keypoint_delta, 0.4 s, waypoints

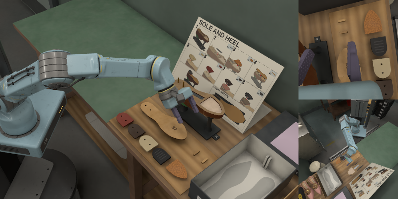R 112 910 763, 44 73 -52, -77 1 -64, 65. Base. Camera 1073, 0 73 68, 100 0 0

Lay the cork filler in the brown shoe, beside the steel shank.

R468549417498502500498501500 B500500500
